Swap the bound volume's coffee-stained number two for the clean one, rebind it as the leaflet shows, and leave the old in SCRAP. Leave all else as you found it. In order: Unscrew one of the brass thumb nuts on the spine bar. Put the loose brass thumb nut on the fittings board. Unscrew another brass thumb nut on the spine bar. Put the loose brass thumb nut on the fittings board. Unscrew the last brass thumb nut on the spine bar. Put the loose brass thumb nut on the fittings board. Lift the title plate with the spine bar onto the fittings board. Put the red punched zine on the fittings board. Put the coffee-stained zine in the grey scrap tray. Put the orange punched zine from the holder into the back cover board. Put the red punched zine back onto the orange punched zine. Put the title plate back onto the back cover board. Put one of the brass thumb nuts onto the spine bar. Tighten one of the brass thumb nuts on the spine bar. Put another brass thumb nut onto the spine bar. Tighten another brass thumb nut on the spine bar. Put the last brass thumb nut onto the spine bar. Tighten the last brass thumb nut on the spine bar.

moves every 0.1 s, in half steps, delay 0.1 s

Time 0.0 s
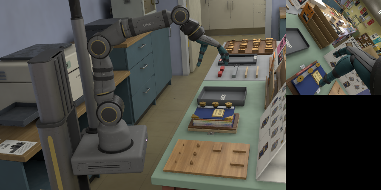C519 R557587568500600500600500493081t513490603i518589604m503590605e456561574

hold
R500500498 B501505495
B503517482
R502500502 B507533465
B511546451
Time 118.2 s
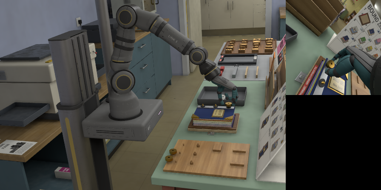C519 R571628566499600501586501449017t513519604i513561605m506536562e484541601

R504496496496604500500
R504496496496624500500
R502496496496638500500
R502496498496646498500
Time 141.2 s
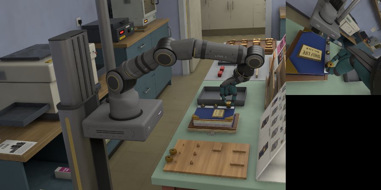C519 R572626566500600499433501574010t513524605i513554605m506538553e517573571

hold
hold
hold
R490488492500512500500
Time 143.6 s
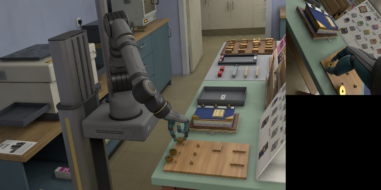C519 R520639524500600500600500503010t514524605i513554605m506538553e473544577

R502502500498500500500
hold
hold
hold
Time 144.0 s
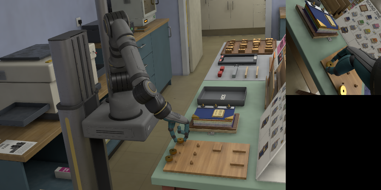C519 R520640524500600500600500502010t514524605i513554605m506538553e473544577

Rt500511497i501489497
Rt500504499i500496499
Rt500499500i500501500
Rt500499500
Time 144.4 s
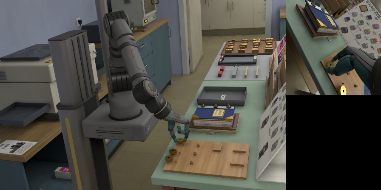C519 R520640524500600499600500502011t514523605i513555605m506538553e473544577

Rt501498500i501502500
Rt500498500i500502500
Rt500494500i500506500m500500501
Rt499492500i500508500m500499505
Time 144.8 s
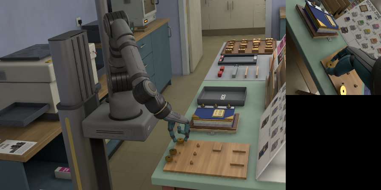C519 R520640524500600499600500503015t514521605i513558606m506538553e473543577

Ri500507500m500498506
Rm500499506
Rm500500505
hold
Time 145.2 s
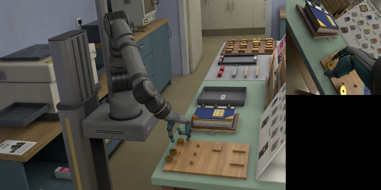C519 R520640524500600499600500503025t513513605i513565606m506536559e473543577

R502496500
R506480500m500500501
R514458501500502500500
R536430506500508500500
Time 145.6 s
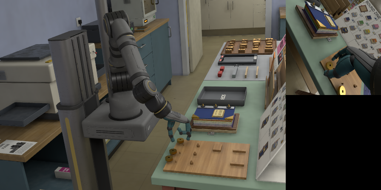C519 R521638524500600499600500503025t513513605i513565606m506536562e473543578

R560414513500514500500
R587414526500518500500
R607428537502520500500
R618454549500522500500
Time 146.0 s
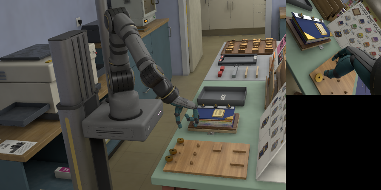C519 R530626526500600499600500495025t513513605i513565606m506536562e473541585

R621476561500522498500
R619492575500522498500
R612498587500522498500
R600498600500522498500
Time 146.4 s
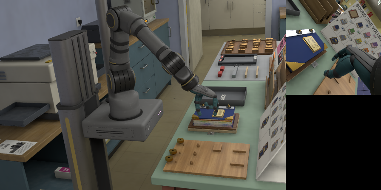C519 R548622536499600500599501484025t513513605i513565606m506536562e475540589

R583498610500522498500
R553502608500518498500
R526508595500516498500
R505520566500512500500
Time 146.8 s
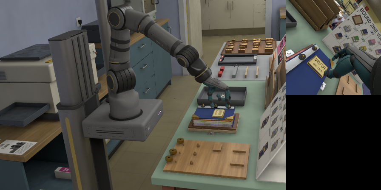C519 R560622552500600500596500473025t513513605i513565606m506536562e476540594

R498528538
R499526516
R500516504
hold
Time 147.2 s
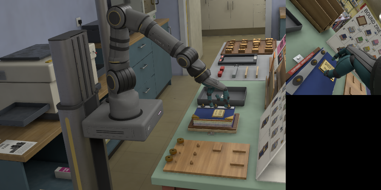C519 R561626559500600500595500469025t513513605i513565606m506536562e475539597

hold
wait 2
Rt499498500i499504500
Rt499491501i499511501
Rt500482500i500519500
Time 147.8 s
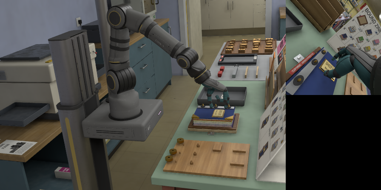C519 R560626559500600500595500469026t513513605i513566606m506536562e476539597

Rt500480498i500519498
Rt501485497
Rt500492498
hold
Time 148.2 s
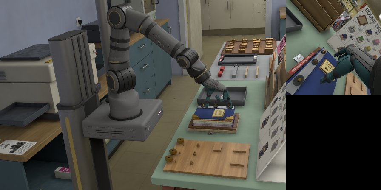C519 R560626559500600500595500469056t513493604i512587604m506536562e476539597

hold
R500504500t500507501i500498501
R500506500t500510499i500492501
R500510500t500512494i500489496
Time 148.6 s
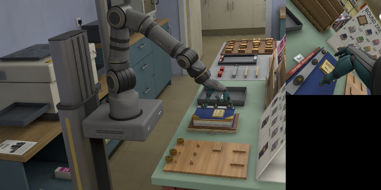C519 R560626559500600500595500469056t513493604i512587604m506536562e476539597

R502510498t500513488i500488491
R502510498t500510489i500489488
R502510498t500503500i500497499
R500510498t500500498i500501498
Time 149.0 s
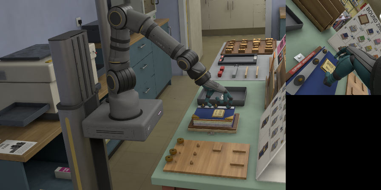C519 R561628559500600500595500469033t513508594i513571595m506536562e476539596

R500510498t500501497i500500498
R500512498t500504497i501496497
R500514500t500499499i500500498
R500518500t500500499i500501500
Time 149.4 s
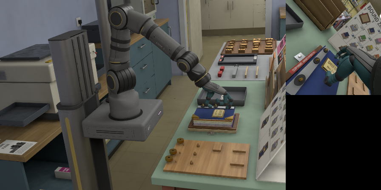C519 R560630559500600500595500469031t513510592i513570594m506536562e477540595

R500520500t500503499i500497500m500500499
R500516500t500501498i500499497m500500501
R500510498t500501500i500498500m499500500
Rt500503500i500496499m500500498
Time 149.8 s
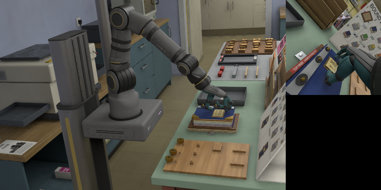C519 R560633559500600500595500469029t513511591i513569593m505536562e478540594

Rt500499500i500500499m500501500
Rt500502499i500497498m500500499
Rt500498499i500503498m500500502
Rt500502499i500497499
Rt501505500i501495500
Ri501495500
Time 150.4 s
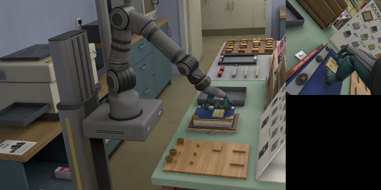C519 R560633559500600500595500469028t513511591i513568591m505536562e478540593

Ri501495500
Ri500495500
Ri500495500
Rt499497500i499500500
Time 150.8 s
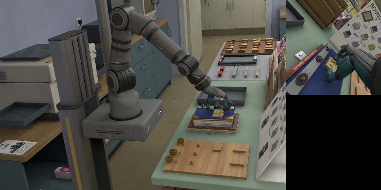C519 R560633559500600500595500469020t514517591i514561591m505536563e478540593

Rt499499499i500498499m500500499
R500500500t500502499i501496498m500500497
Rt500505499i501494498
Ri501494498m500500497
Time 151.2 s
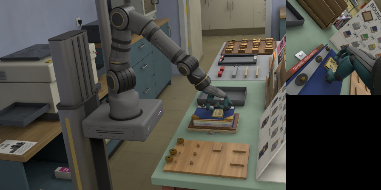C519 R560633559500600500595500469020t513516590i514560591m505537562e478540593

Rt500506499i501492498m500500497
R500500500
R500502500t501507498m500500497
hold
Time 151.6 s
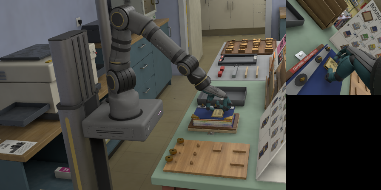C519 R560633559500600500595500469018t513517591i514559592m505537557e478540593

Rm500500497
hold
hold
Rm500501498
hold
R500500500
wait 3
R500494500
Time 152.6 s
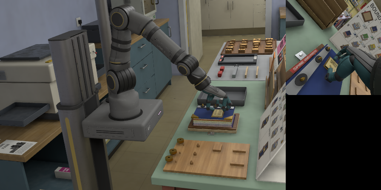C519 R560633559500600500595500469018t513518591i514559592m505538553e478540594

R500488498
R500480498
R500476498
R500474498
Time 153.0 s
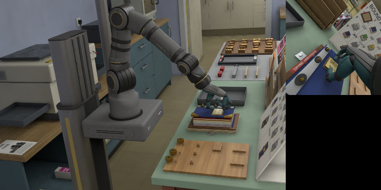C519 R560631559500600500595500469018t514518591i514559592m505538553e478540594

R500474498
R500474498
R500474498t500506498i501493498
hold
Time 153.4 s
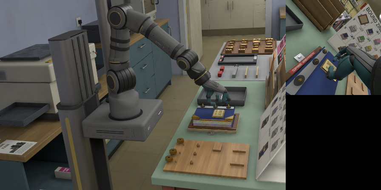C519 R560627559500600500595500469009t514523589i515552589m505538553e476539596

Rt500500502i500499503m500499510
Rt500501502i500499503
Rt500502501i500498502
Rt500504500i500495500
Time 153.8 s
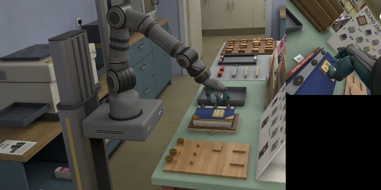C519 R560626559500600500595500469005t514525590i515549592m505536561e476539597

Rt500505500i500495500
Ri500495500
Rt500504501
Rt500497500i499507500
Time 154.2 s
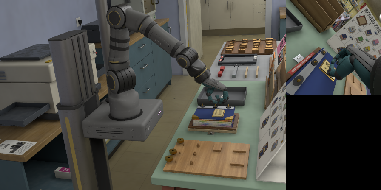C519 R560626559500600500595500469000t514530590i516544592m505536563e475539597

R500504498t500491500i498514500
R500506498t499485500i498519500
R500508498t499483501i498519500
R500508500t498486501
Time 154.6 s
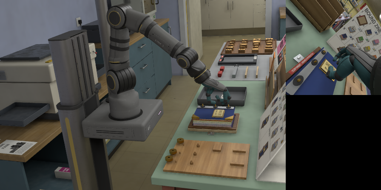C519 R560626559500600500595500469015t514520591i514559592m505537563e476539597

R502508500t498492500
R502508500
R502508498t500499499
R500508498
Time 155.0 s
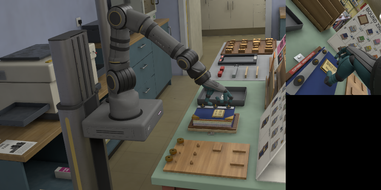C519 R560627559500600500595500469030t512510591i513568592m505537563e476539596

R500508498
R500508498
R500508498
R500510498
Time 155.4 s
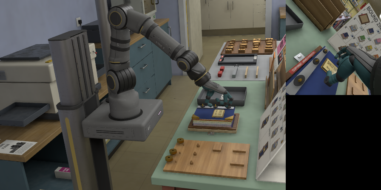C519 R560629559500600500595500469030t513510591i513569592m505537563e477540596

R500512498
R502516498
R502518500
R500518500
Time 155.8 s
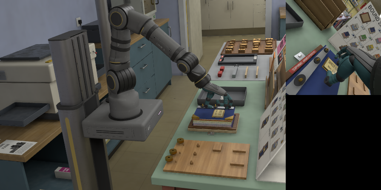C519 R560631559500600500595500469030t513510591i513569592m505537563e477540595

R500514500
hold
hold
hold
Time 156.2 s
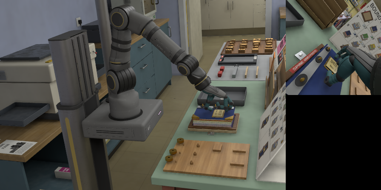C519 R560633559500600500595500469030t513510591i513569592m505537563e478540593

hold
Rt500504500i500496500
Rt501505500i501495500
Ri501495500
Rt501504500i501495500
